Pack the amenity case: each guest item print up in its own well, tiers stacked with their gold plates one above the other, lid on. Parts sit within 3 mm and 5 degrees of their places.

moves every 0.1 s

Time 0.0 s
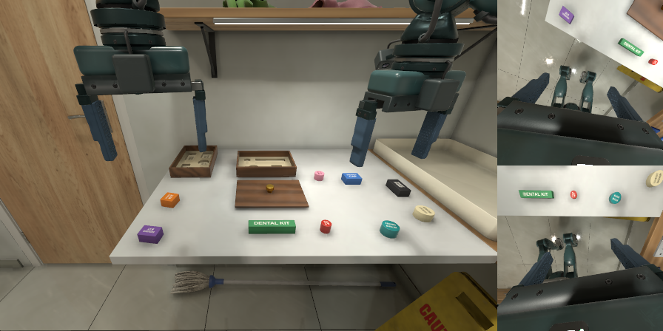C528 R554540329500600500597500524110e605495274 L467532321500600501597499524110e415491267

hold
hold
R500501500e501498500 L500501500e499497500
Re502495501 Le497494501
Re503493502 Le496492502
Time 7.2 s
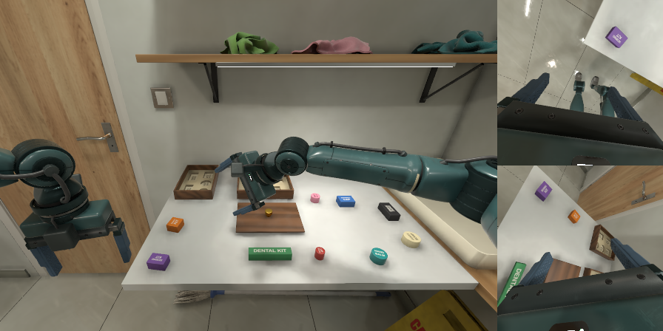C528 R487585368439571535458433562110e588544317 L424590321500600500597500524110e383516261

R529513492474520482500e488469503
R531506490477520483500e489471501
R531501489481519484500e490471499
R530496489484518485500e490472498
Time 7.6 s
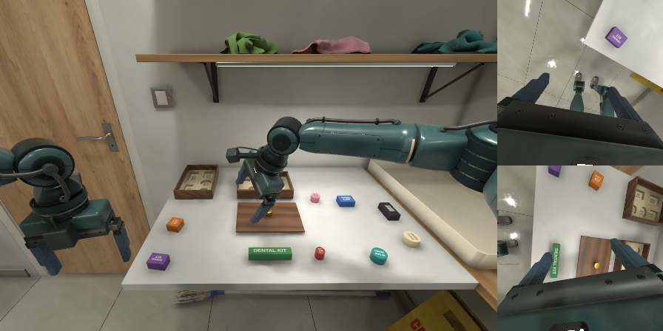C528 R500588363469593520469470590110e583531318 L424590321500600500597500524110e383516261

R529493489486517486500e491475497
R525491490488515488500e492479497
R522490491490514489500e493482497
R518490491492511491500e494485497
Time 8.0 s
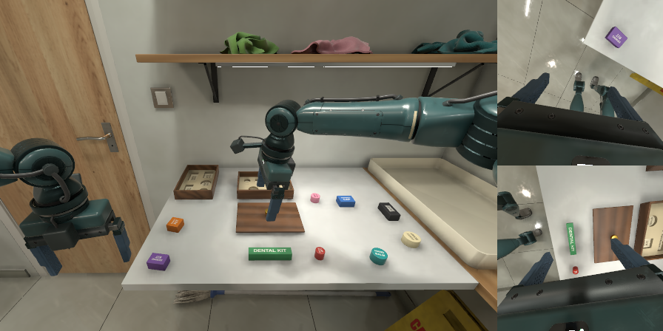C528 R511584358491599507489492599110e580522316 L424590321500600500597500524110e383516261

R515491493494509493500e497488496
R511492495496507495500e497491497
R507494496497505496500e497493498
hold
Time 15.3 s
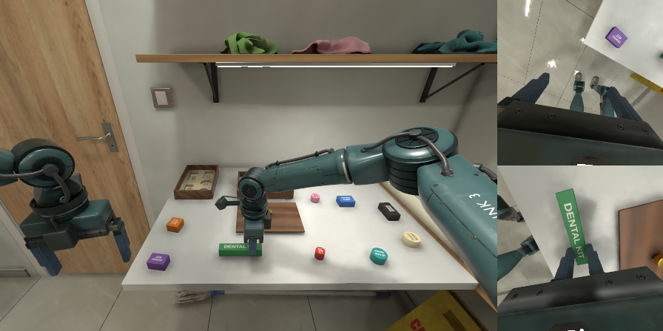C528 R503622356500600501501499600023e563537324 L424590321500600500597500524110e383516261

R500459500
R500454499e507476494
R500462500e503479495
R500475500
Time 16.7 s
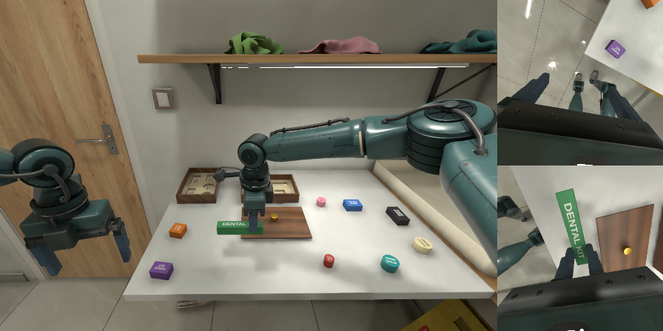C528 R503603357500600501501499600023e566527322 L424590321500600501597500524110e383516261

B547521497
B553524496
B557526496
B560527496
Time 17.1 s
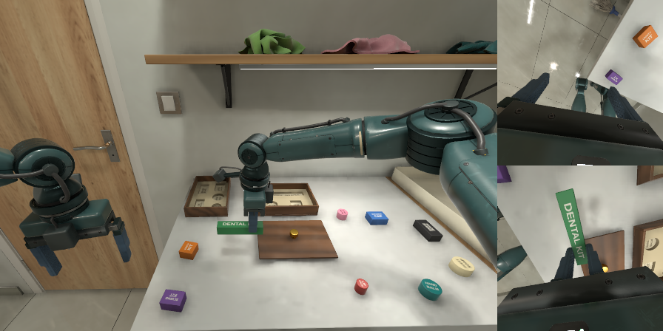C528 R503603357500600501501499600023e566527322 L424590321500600500597500524110e383516261

B561527496
L500500500 B561527496
B558526496
B554524496
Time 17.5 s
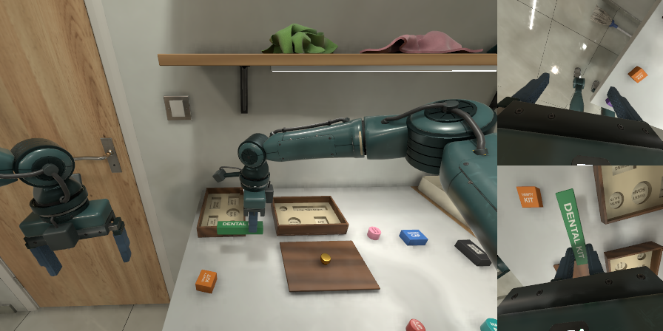C528 R503603356500600500501500600023e566527321 L424590321500600500597500524110e383516260

B549522497
B543519497
B535516498
B526512498
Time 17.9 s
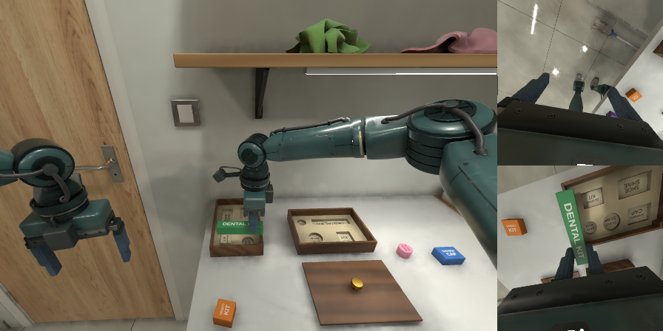C528 R503603356500600500501500600023e566527321 L424590321500600500597500524110e383516260

B517508499
B508503499
hold
hold
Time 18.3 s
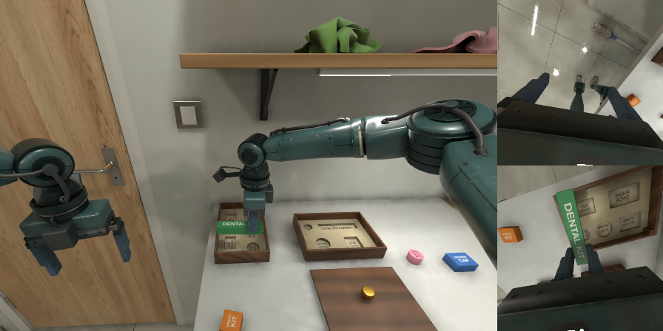C528 R503603357500600500501500600023e566527322 L424590321500600500597500524110e383516261

hold
hold
hold
hold
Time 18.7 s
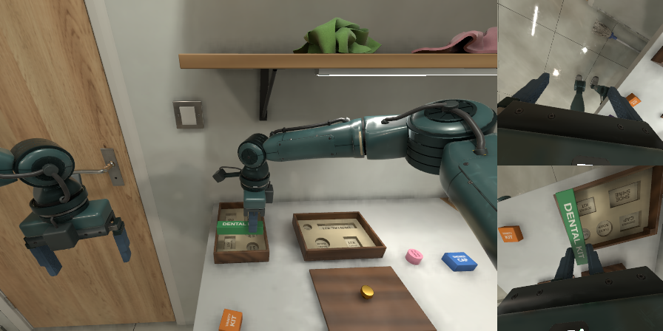C528 R503603357500600500501500600023e566527322 L424590321500600500597500524110e383516261

R509504503
R520507507
R533506512500499500500
R542502515e528502493
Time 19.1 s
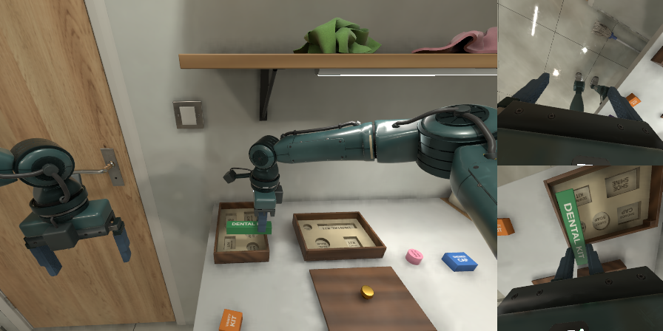C528 R511605359500600500500500600023e572528321 L424590321500600500597500524110e383516261

R547500516500499500500e529501491
R547500516e527503491
R547500516500499499500e525505491
R547499517e523505491
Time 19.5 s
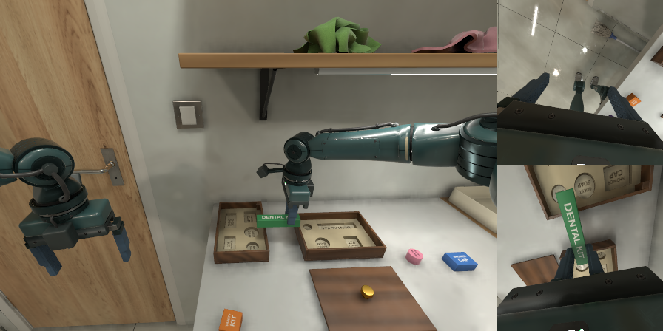C528 R531605366499600500498500600023e584529317 L424590321500600500597500524110e383516261

R546500516e521505491
R546501516500499499500e518505491
R547500516e516506492
R547499516500499499500e514504492
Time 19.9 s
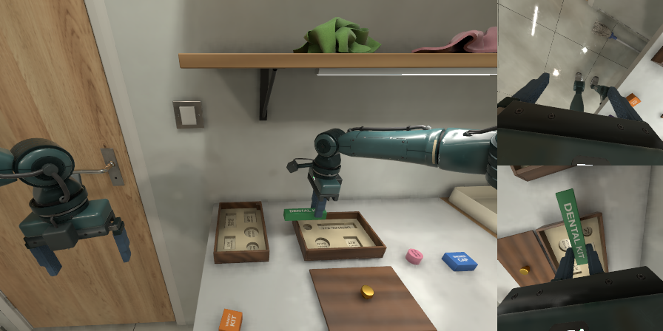C528 R552605373500600500497500600023e592532313 L424590321500600500597500524110e383516261

R546500516e511505494
R546501516501499500500e509506496
R545504516501499500500
R541507514500499499500
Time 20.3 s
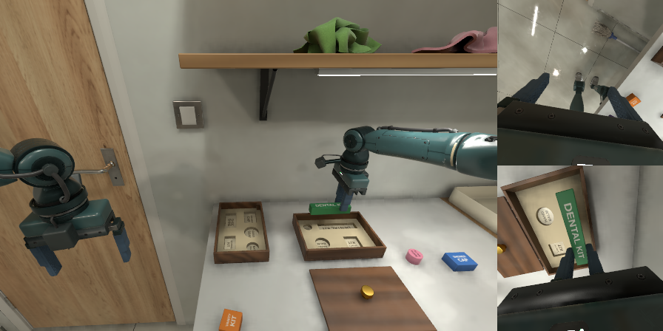C528 R572606380499600500496500600023e597535311 L424590321500600500597500524110e383516261

R526510509
R510511504
R501508501
R499505500
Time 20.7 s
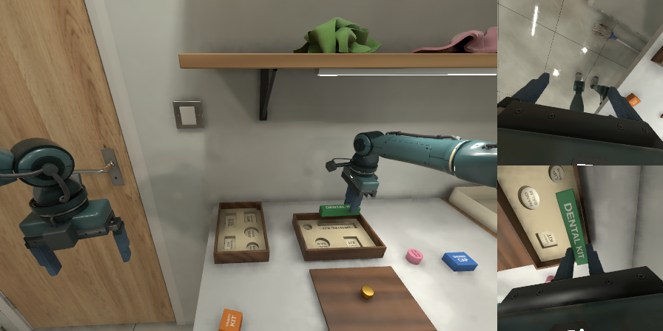C528 R579610382500600500495500600023e596538312 L424590321500600500597500524110e383516261

hold
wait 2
R500500500
hold
hold
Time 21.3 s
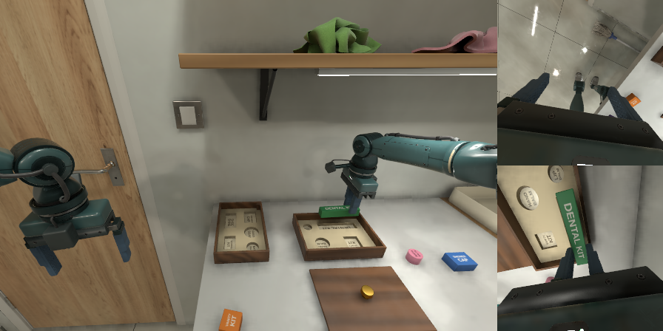C528 R578611382500600500495500600023e596538312 L424590321500600500597500524110e383516261

R501502494507501499500
R501504488513501498500
R500509490510501499500
R499514497504500500500
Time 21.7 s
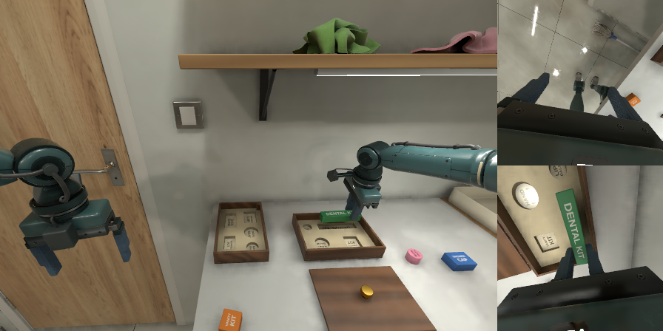C528 R578614379502599513496487599023e604538306 L424590321500600500597500524110e383516261

R499515500505500499500
R499512499508500499500
R500508498506500500500
R500506499
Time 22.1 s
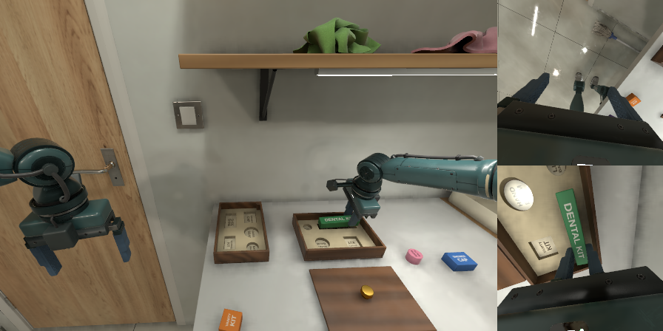C528 R579619378503598521496479598023e607539303 L424590321500600500597500524110e383516261

R498504498
R497502497499500500500
R498503499495500500500
R499506502489500501500
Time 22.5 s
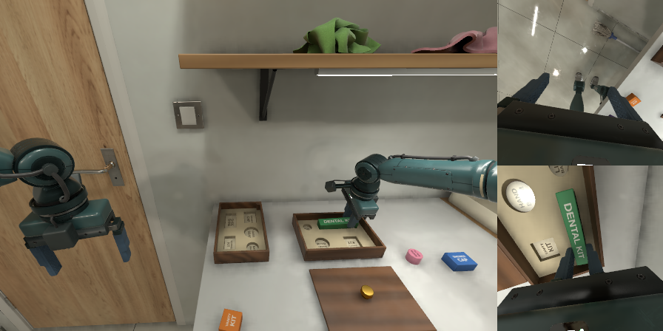C528 R578620378503599516496484599024e606540305 L424590321500600500597500524110e383516261

R501509502485500502500
R501509502486500502500
R500505502492500502500
hold
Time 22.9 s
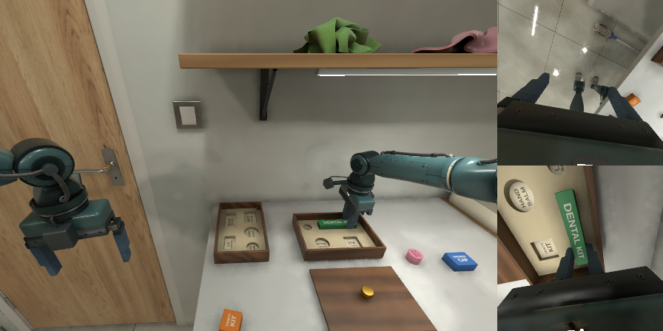C528 R578622379500600499497501600024e598543311 L424590321500600500597500524110e383516261

R500501500
hold
R500501500500500500506
hold
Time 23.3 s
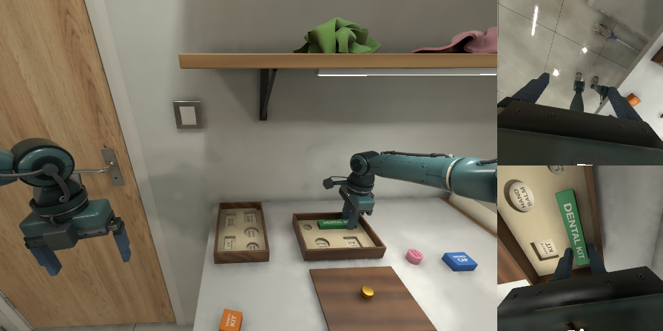C528 R578623379500600499497501600029e598543311 L424590321500600500597500524110e383516261

hold
hold
R500497500
R501486500
R502473499500499499500
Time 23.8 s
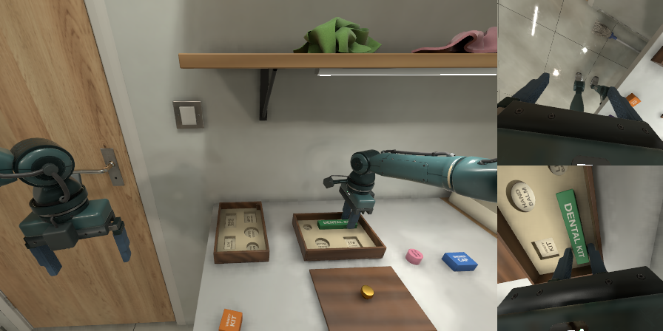C528 R578620379500600499497501600029e598542311 L424590321500600500597500524110e383516261

R507465495500495499500
R514464490500491500523
R525476482500488500500
R533489476500486499500
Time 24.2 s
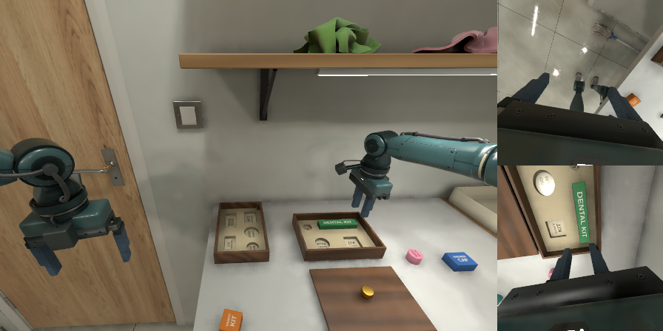C528 R584607374500600500484500599038e606538304 L424590321500600500597500524110e383516261

R538497473500486499500
R538499473500486500500e526503469
R538500473500486500500
R538501473500486499500
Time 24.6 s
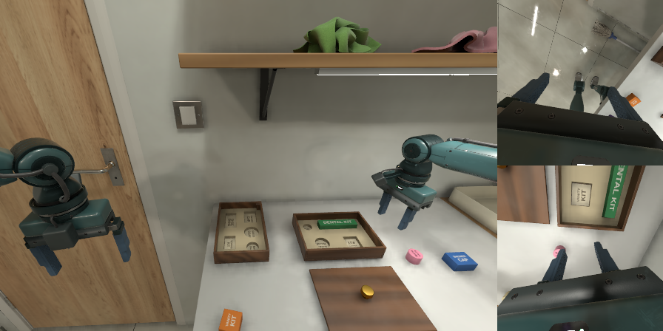C528 R600606362500600500463500593052e617539290 L424590321500600500597500524110e383516261

R537503473500486499500
R534506475500488499500
R522509484500493499500
R509511494
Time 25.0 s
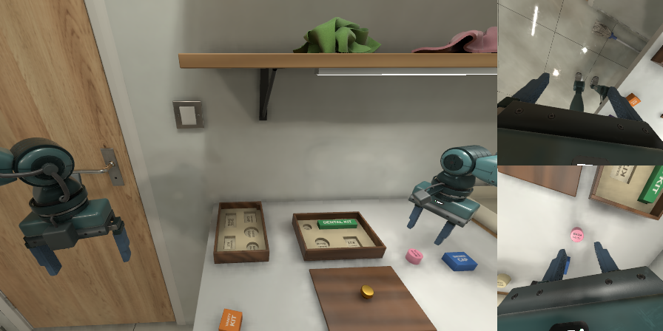C528 R614608352500600501448499585052e624544279 L424590321500600500597500524110e383516261

R502509499
R500505501499500500500
hold
R500501500
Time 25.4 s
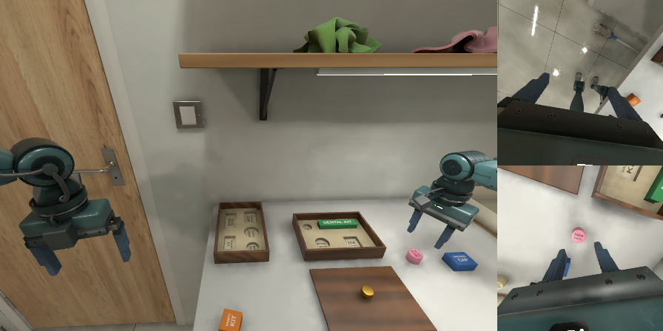C528 R614610352500600500448500585052e624544279 L424590321500600500597500524110e383516261

hold
hold
hold
R498510498
R496521496
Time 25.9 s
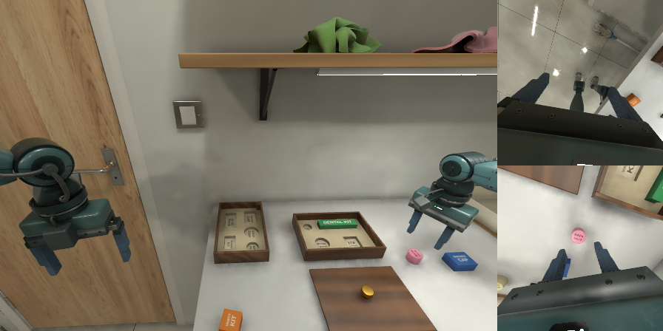C528 R614612352500600500448500585052e624545279 L424590321500600500597500524110e383516261

R496530496
R497534498
R498527499501500501500
R499516500
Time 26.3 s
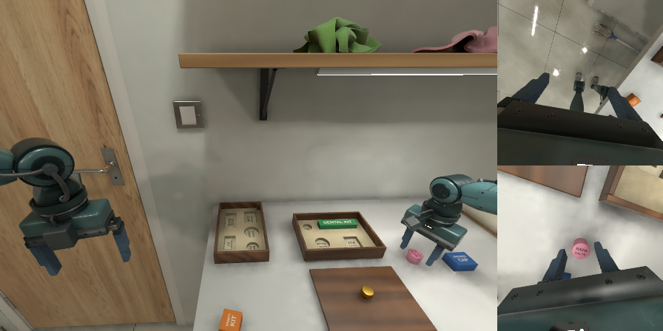C528 R613625350500600500448500585052e623546280 L424590321500600500597500524110e383516261

R500506500
hold
R500500500
R500500500500500500479
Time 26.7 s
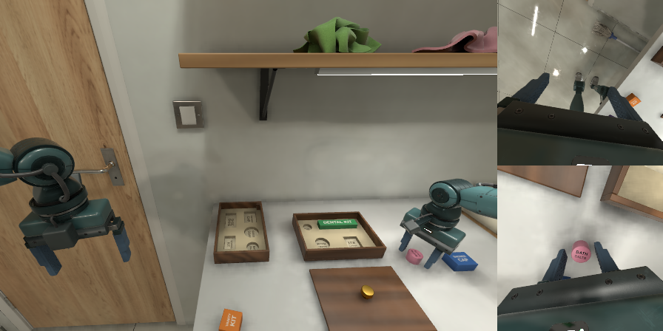C528 R613627350500600500448499585052e623546281 L424590321500600500597500524110e383516261

hold
hold
R499500501
hold
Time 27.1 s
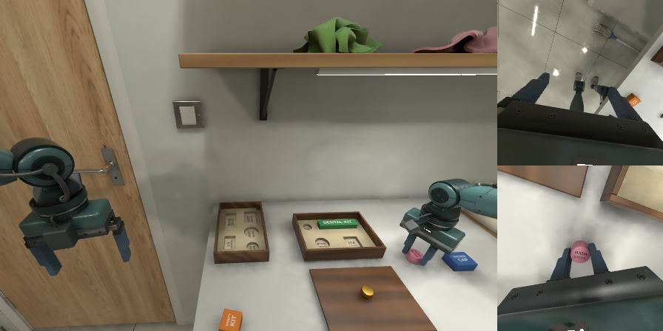C528 R613627350500600500448500585033e623546281 L424590321500600500597500524110e383516261

R500501500
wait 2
R501489500500500500497
R500475500
R496461500500499500500
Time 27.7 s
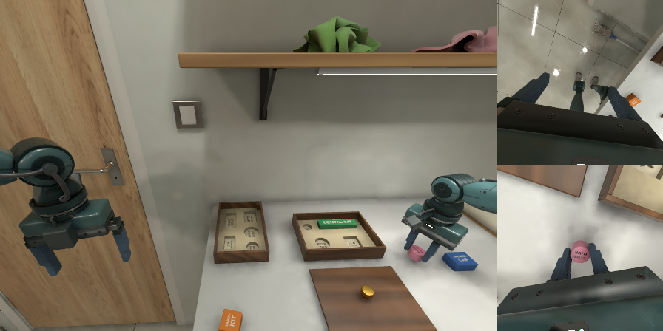C528 R613622350500600500448499585033e624546279 L424590321500600500597500524110e383516261

R491456500500498500500
R476466501500497500500
R459481503499496500500
R450492505499496500500
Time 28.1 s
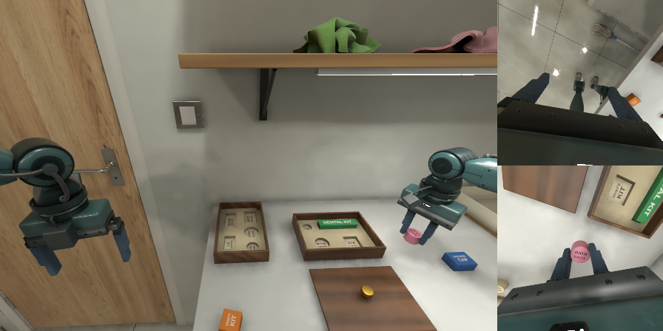C528 R602607351500600500444500583033e623544280 L424590321500600500597500524110e383516261

R448498504500496500500
R448500504500497500500e487489522
R448501504500497501500
R448500504500496501500
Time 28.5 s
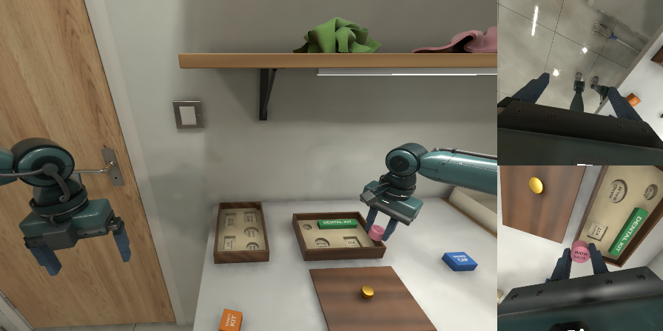C528 R580607353500600500440500580033e618540290 L424590321500600500597500524110e383516261

R449501503499496500500
R448500504500496500500
R448500504500496501500
R449500503500496501500e472492527
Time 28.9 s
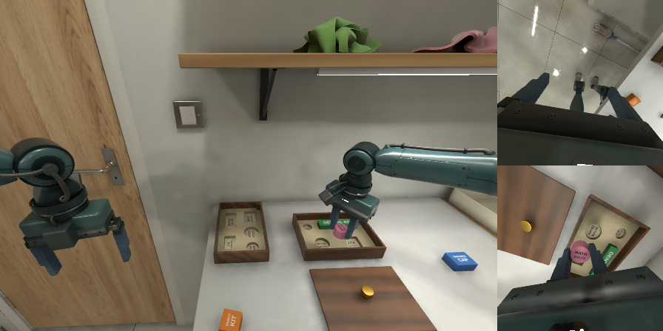C528 R557607355500600500435500576033e608538302 L424590321500600500597500524110e383516261

R449500504500497501500e470493526
R449499504500497501500e467493525
R449500503500496500500
R448500504500496500500
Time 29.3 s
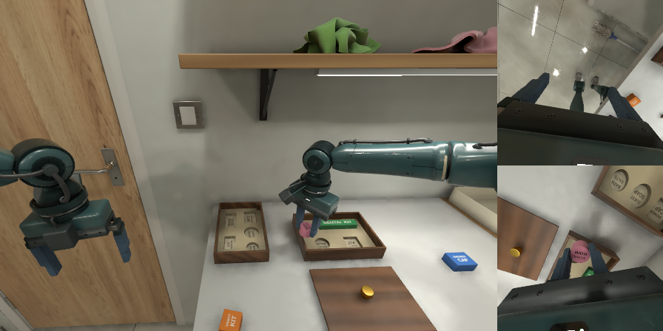C528 R535607357500600500431500573033e593535313 L424590321500600500597500524110e383516261

R448500503500496500500
R449500503500496500500
R450501503500497501500e459499515
R454507504500497501500
